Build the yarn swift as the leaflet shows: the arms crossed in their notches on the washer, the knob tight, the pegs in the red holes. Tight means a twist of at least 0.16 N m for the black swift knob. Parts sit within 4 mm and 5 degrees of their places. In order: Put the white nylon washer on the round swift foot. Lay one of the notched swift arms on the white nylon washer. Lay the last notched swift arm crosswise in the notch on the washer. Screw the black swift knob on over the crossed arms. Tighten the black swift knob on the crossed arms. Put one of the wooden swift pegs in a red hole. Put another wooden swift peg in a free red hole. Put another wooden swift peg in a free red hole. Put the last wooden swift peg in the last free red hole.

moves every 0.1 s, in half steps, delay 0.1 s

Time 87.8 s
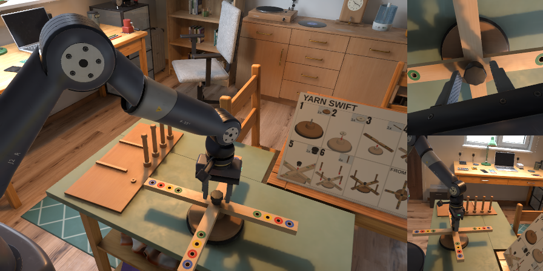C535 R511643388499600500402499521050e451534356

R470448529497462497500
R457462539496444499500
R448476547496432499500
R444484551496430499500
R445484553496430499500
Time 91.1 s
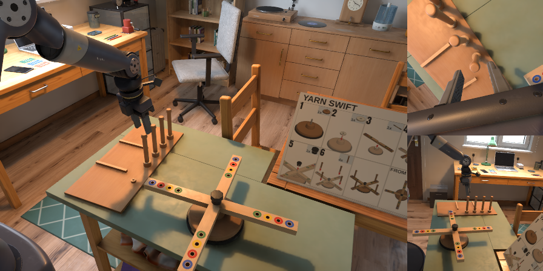C535 R454628444511599513575500434042e416523375

R503518503
R504538507
R503552506
R501552501
R499542499
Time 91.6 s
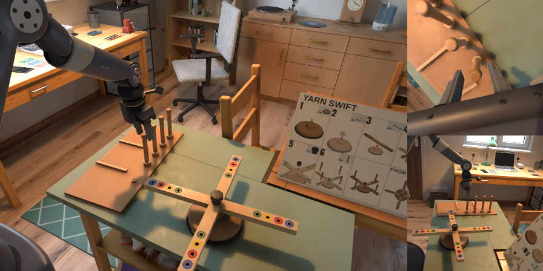C535 R454639446511599513575500434042e419528380

R500530497
R500516497
hold
hold
R499496499500500500460
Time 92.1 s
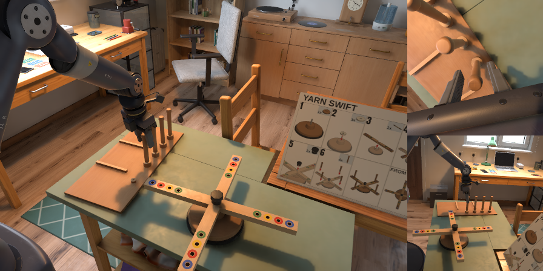C535 R454643446511599513575500434042e419530382

R499498499500500500460
R501498499500500500464
hold
hold
hold
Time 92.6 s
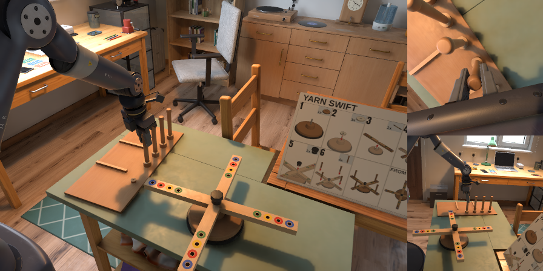C535 R454643446511599513575500434020e419530382

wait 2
R499476499
R504454496
R522440482
R544438468
R564448456
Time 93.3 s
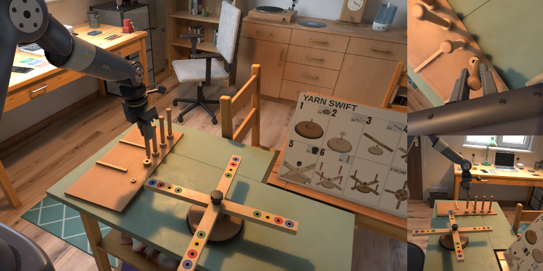C535 R459631442511599513575500434020e419525375

R576464445
R585470439
R585470439
R582472440
R582474440
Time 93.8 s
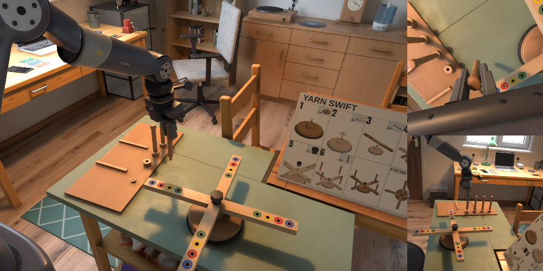C535 R481623427511599513576500434020e427522365

R583476441
R586480438
R585486439
R585488439
R585492439
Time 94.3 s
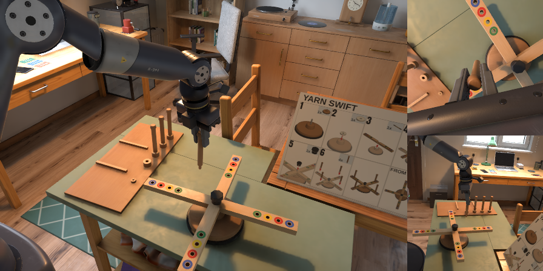C535 R505618411511599513576500435020e437524358

R586496438
R583498438
R583500438
R585502439
R583504441
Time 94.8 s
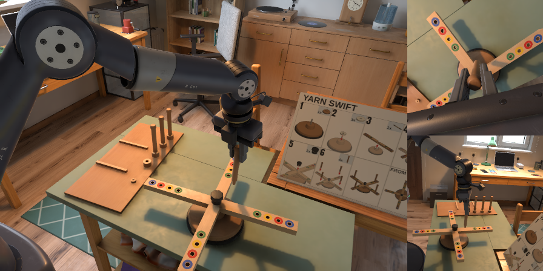C535 R529618394511599513576500435020e450532353

R575508444
R566510450
R560512457
R554514460
R543514466
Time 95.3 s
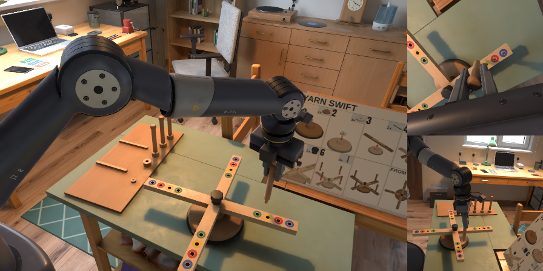C535 R547621381511599513576500435020e463544348

R532510475
R517504488
R504500496
hold
hold
hold
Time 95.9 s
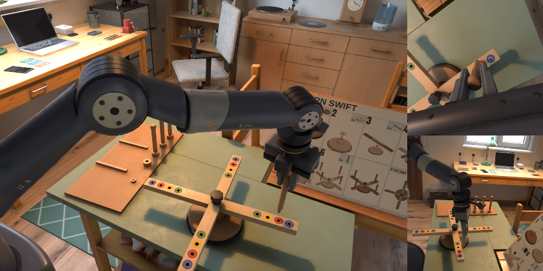C535 R552622378511598513576500435020e466548347

hold
R496498502
hold
hold
R499498501
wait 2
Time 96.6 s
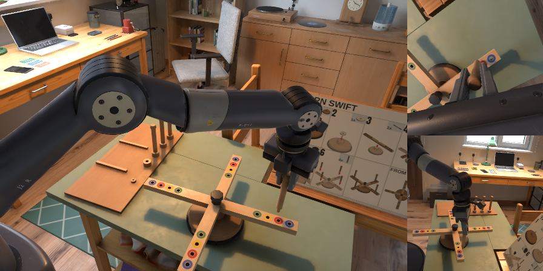C535 R552623378511598513576500435020e466548347

R497500489
R497504477
R498504476
R497504480
R497506489
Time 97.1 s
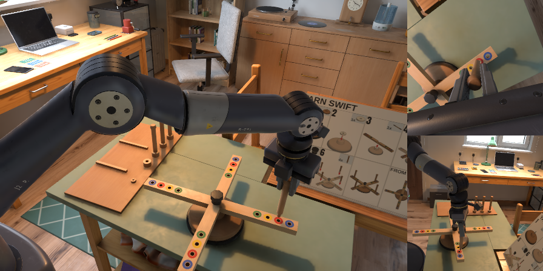C535 R552624374511598513576500435020e466547345

R498508496
R499508499
R499508499
R497510500
R497508500
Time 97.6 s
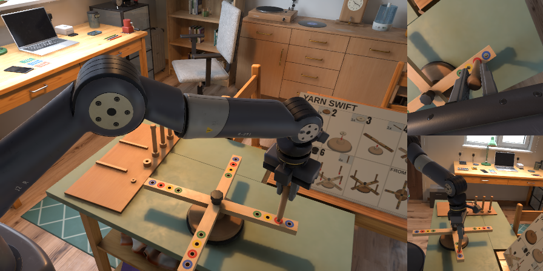C535 R552627373511598513576500435020e466548345

R497504500
hold
hold
hold
R499506499
R499512499500500500522
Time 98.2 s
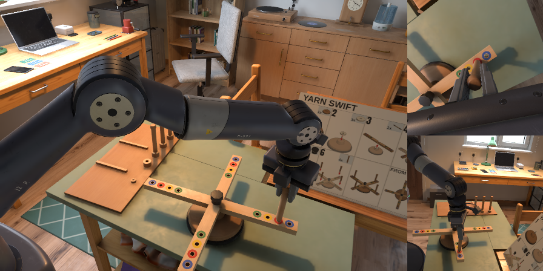C535 R552628373511598513576500435020e466548345

hold
hold
hold
hold
hold
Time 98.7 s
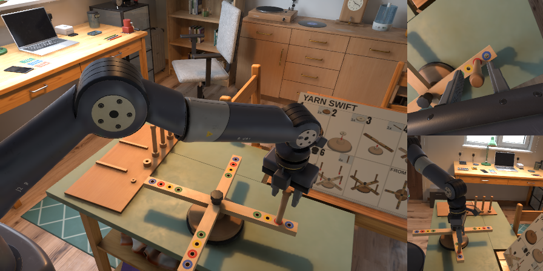C535 R552629373511598513576500435042e467549345

hold
hold
hold
R497478500
R497454500
